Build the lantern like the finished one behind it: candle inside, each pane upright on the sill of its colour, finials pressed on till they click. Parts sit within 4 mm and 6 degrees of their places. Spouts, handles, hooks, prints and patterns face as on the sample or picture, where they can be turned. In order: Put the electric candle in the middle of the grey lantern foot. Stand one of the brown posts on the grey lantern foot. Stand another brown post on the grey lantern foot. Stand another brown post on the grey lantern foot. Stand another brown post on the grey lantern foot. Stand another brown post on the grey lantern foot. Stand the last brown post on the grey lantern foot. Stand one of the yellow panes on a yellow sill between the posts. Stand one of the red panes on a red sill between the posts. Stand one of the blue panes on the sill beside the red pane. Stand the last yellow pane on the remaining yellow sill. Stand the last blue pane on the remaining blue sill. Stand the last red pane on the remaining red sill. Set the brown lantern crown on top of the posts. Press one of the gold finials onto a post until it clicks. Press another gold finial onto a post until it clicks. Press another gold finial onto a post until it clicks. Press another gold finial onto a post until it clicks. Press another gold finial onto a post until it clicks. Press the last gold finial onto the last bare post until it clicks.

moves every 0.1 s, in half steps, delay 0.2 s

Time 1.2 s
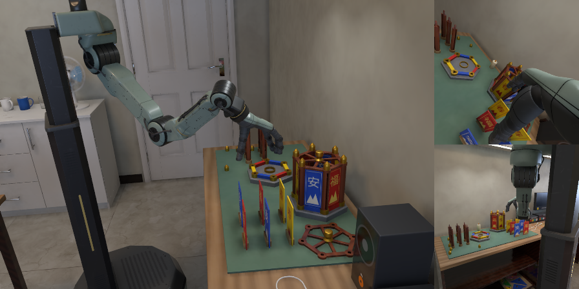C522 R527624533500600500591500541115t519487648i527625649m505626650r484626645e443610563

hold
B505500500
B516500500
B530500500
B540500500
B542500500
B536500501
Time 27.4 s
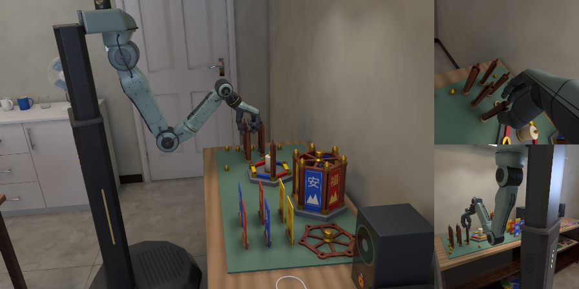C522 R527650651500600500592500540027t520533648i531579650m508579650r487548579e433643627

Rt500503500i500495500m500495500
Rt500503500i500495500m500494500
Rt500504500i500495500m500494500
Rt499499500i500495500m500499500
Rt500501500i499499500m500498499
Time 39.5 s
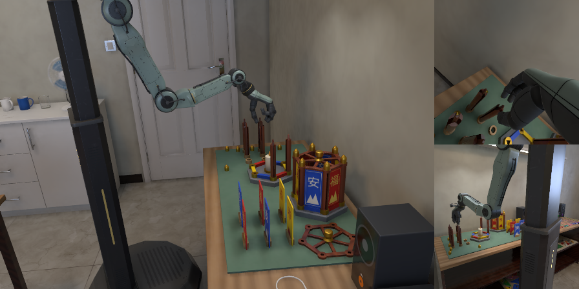C522 R546644668500600500598500521034t519529648i531582650m508583650r487549580e436598633

R500528500i500496500m500495500
R500514500t500503500i500496500m500495500
Rt500503500i500496500m500495500
Rt500503500i500495500m500495500
Rt500503500i500495500m500495500
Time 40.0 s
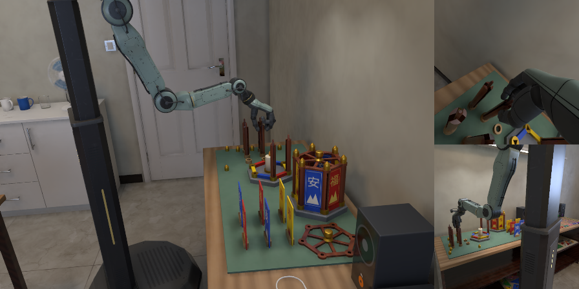C522 R547651668500600500598500521022t519534648i531576650m508575650r487549580e436598633

Rt500504500i500495500m500495500
Rt500499500i499495500m500499499
Rt501507498i499497499m500497498r500500499
Rt502517495i498494497m500493496r500500496
Rt502521494i498493497m500492497
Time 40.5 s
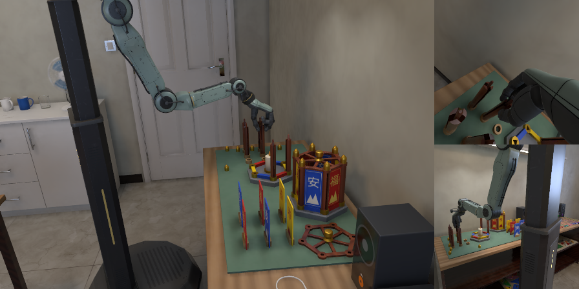C522 R547651668500600500598500521017t519534649i531571650m508571650r487549580e436599633

Rt501515496i499494498m500493498r500500496
Rt501515496i499492497m500493497r500500497
R498498500m499492497r500500497
R498490500t501516495r500500497
R500476500r500501497
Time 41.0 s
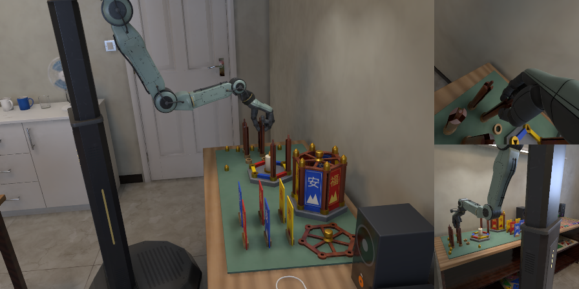C522 R546651668500600500598500521015t520537648i531572650m508570650r487549574e435599633

R500452498t501517495i498492498r500501497
R499432494i498491497r500501497
R496418482500506500500t501518495i498490497m500492496r500501497
R493416465500512500500t501520494i498489496m500491496
R486440439500518500500r500502498
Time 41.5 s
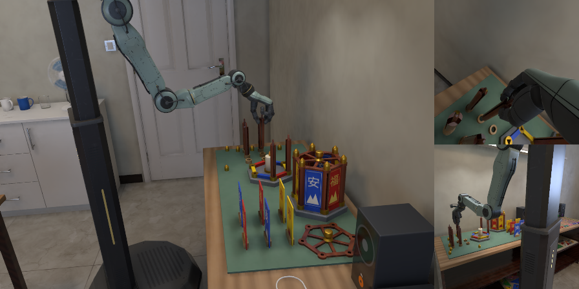C522 R546637667501600500598499519014t520538648i531572650m507570650r487550569e436598633

R480468418498524500500
R477496404498528502500t501520493i498489496
R476514400500530502500
R476522398498530500500
R476520398498530498500
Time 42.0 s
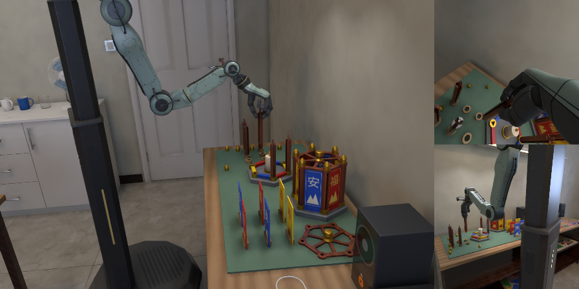C522 R541630645501600500600499497014t519538648i531572650m507570650r487552567e430601628

R476522398498530500500
R474522400498530500500
R476520402498530500500
R479518410498528500500
R483516425498524500500
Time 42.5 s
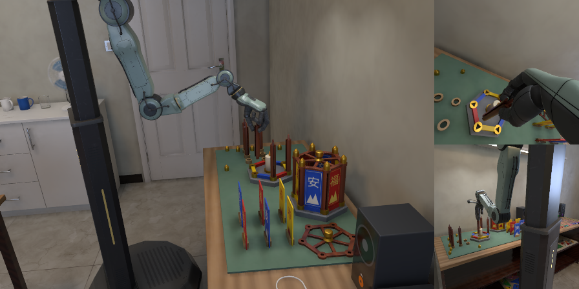C522 R534635617501600499595499469014t519538648i531572650m507570650r487552567e421603623

R486514441498518500500
R490508461498512500500
R494504476498506500500
R497502488498504500500
hold
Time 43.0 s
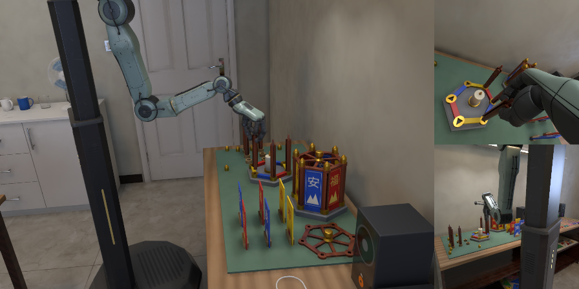C522 R531638602501600499589499455014t519538648i531572650m507570650r487552567e418603621

hold
hold
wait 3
R500504500500498498500
R498512500
R496522500500498498500
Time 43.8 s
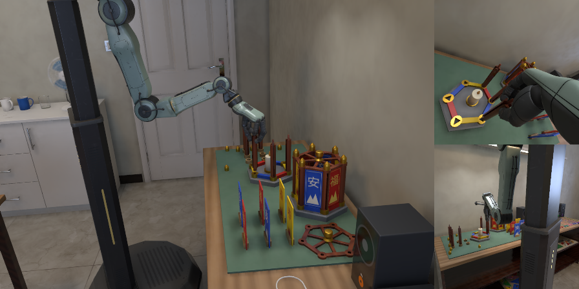C522 R531638602501600498589498454014t519538648i531572650m507570650r487552567e418603621

R498526500
R498524500
R500520500
R500514500
R500506500
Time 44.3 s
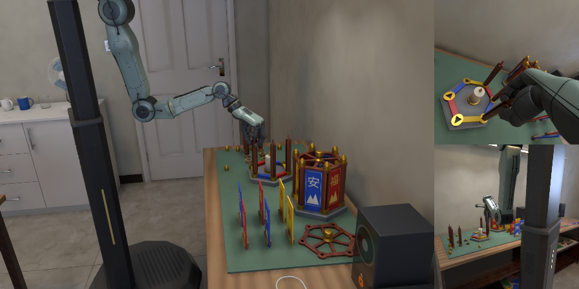C522 R530645602502600498589497455014t519538648i531572650m507570650r487552567e416604622

R500504500
hold
hold
R500502500t500510497i499494498m500495498
R500500500t500500501i500499500m500499500
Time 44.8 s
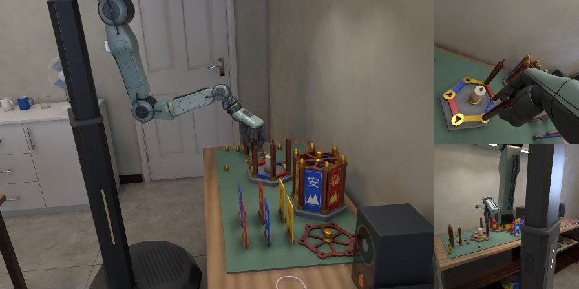C522 R530646602503600498589497455014t519538648i531572650m507570650r487552567e416604622

Rt500499500i500501500m500501500
hold
Rt500500499i500501500m500502500
Ri500501500
Rt500496500i500506500m500506500r500500501
R500496500t500492500i499511500m500511500r500498505
R500488500i499508500r500498506
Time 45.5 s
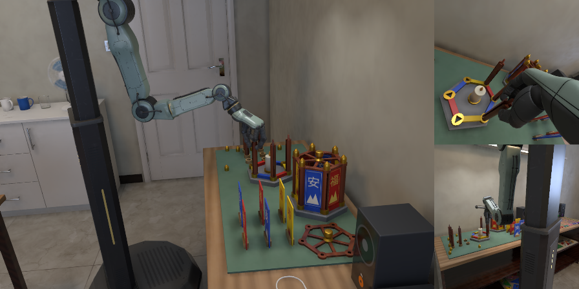C522 R530646602502600498589497455020t519535648i531575650m507573650r487552567e416604622

R500474500t500497501r500499506
R500454500t500501501m501502500r500499507
R500434500r500499506
R500416504
R499410512500498500500r500499502
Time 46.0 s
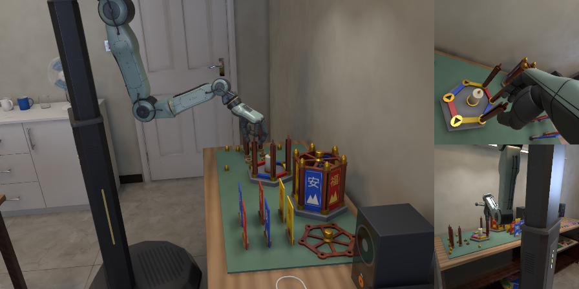C522 R530636602503600498589497455035t519529649i530583650m508583650r487549577e418604621

R497416528500494502500
R497434549500490502500
R497466571502486502500
R494496587502484502500
R495520593500484502500
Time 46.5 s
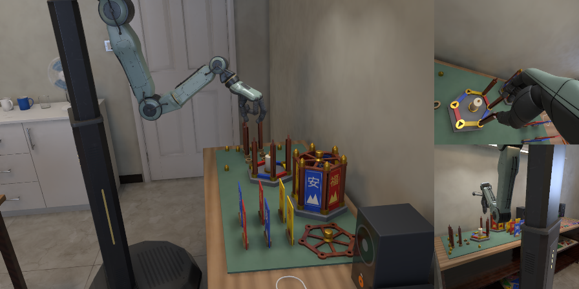C522 R530617612503600499592497462034t519530649i530583650m508583650r487548579e423602622

R495532595500484502500
R495536595502482502500
R495536593502482502500
R495536593502482502500
R495536593502482500500
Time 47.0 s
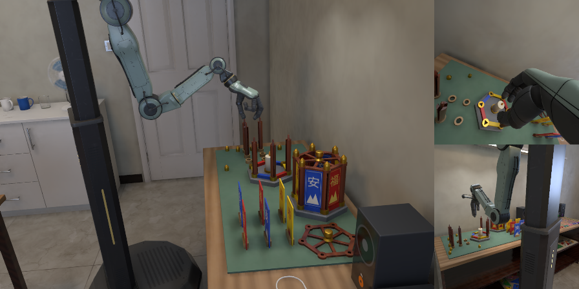C522 R528625638501600499597499477034t519530649i530583650m508583650r487548579e420603627

R495536593502484500500
R494534587502484502500
R495526573502486502500
R495520555502490500500
R497514536504492500500
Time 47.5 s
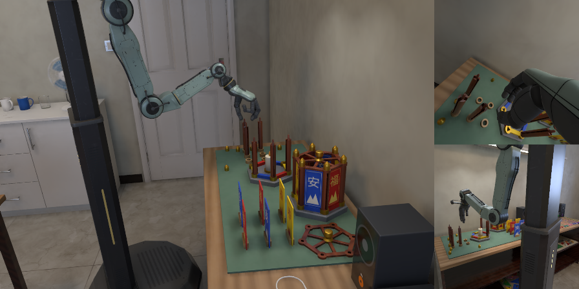C522 R527634662500600499600500492034t519530649i530583650m508583650r487548579e420603630

R500508520
hold
R500500502500500500500
hold
R500500500
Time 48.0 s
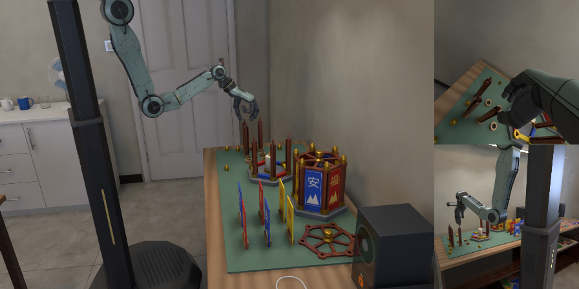C522 R526636668500600500600500495034t519530649i530583650m508583650r487548579e420603631

hold
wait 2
R500510500
R500524500500498500500
R500544498
R502556498500498500500t500503500i500498500m500498500
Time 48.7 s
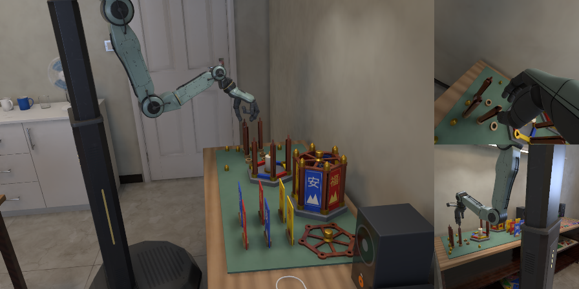C522 R526638668500600500600500496034t519530649i530583650m508583650r487548579e420603631

R500554498500498500500t500506500i500495500m500495500
R500542498500498498500
R500526500500498498500t500505500i500495500m500495500
R500512500t500505500i500495500m500495500
R500504500t500505500i500495500m500495500
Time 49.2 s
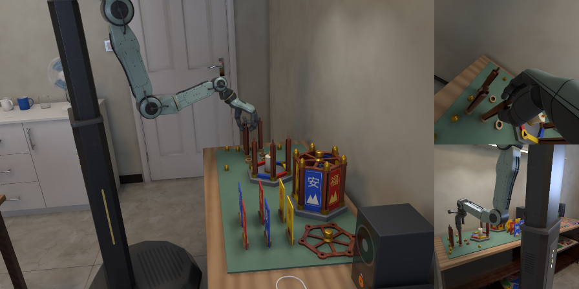C522 R526651667500600500600500498023t519535649i530578650m508578650r487548579e418603630

Rt500505500i500495500m500495500
Rt500502500i500499500m500499500
Rt501510497i500496499m499496498r500500499
Rt502519493i499493497m499493496r500500496
Rt502524491i498489496m499489495
Rt502522492r500500496
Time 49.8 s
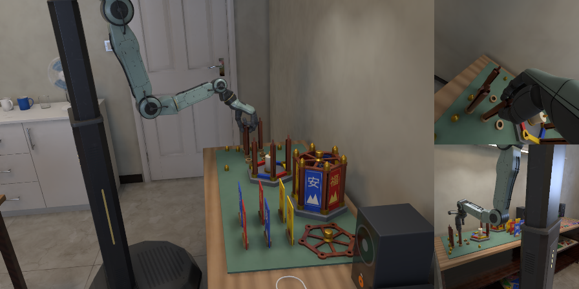C522 R526651667500600500600500498016t520539649i531574650m508574650r487548579e417603630

Ri498488496m500489496r500500497
Rr500500497
Rr500501497
R500498500
R500488500i498488496r500501497
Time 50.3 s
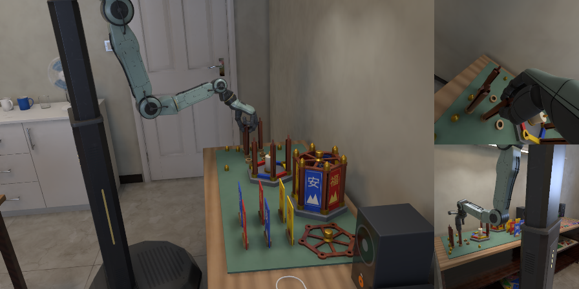C522 R526651667500600500600500498014t520541648i531574650m508573650r487548573e417603630

R500476500
R502454498r500501497
R504434496
R515420487500504500500
R528420473500510500500r500502499
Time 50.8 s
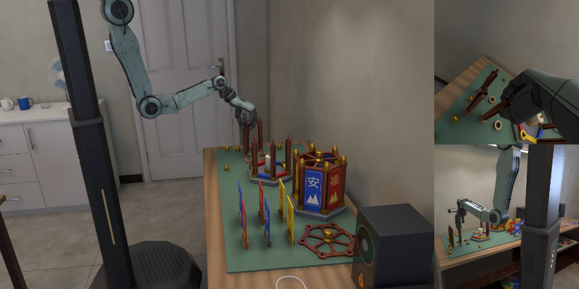C522 R527644667501600500600499498014t520541648i531574650m508573650r487550569e419603630

R544442454500514500500
R558472438500518500500
R568500429498522500500
R569516425498524500500
R569522425498522498500
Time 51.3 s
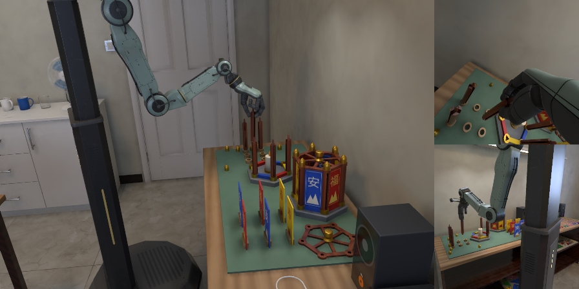C522 R538629656501600500599499486014t520541648i531574650m508573650r487552567e431600631

R569524427498522498500
R568524429500522498500
R566522431500522496500
R557518440498518496500
R544514454498514498500
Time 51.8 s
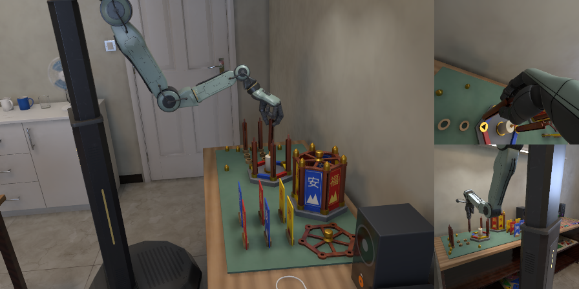C522 R557636635501600500594499465014t520541648i531574650m508573650r487552567e445595629

R529510469498510498500
R516506482500506498500
R507502493500504498500
hold
hold
